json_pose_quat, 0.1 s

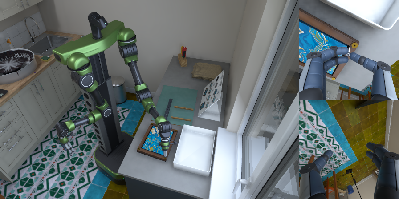R 44 -497 76, 32 -13 -94, 95 0 32, 84, tips 0 -51 146, 12 50 147, -12 50 147. L 642 -79 90, -7 9 -99, 60 -79 -12, 2, tips 0 9 130, 12 -10 131, -12 -8 130. Base. Camera 1147 -840 1443, -47 57 -67, 79 61 -3
{"right": {"position": [0.044, -0.497, 0.076], "rotation": [0.159, 0.702, 0.691, 0.070], "gripper": 0.084, "thumb": [0.000, -0.051, 0.146], "index": [0.012, 0.050, 0.147], "middle": [-0.012, 0.050, 0.147]}, "left": {"position": [0.642, -0.079, 0.090], "rotation": [0.056, -0.946, -0.320, 0.016], "gripper": 0.002, "thumb": [0.000, 0.009, 0.130], "index": [0.012, -0.010, 0.131], "middle": [-0.012, -0.008, 0.130]}, "base": [0.000, 0.000, 0.000]}

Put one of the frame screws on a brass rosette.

{"right": {"index": [0.012, 0.051, 0.147]}, "left": {"position": [0.649, -0.090, 0.082], "rotation": [0.052, -0.946, -0.320, 0.013], "gripper": 0.000, "thumb": [0.000, 0.009, 0.129], "index": [0.012, -0.009, 0.130]}}
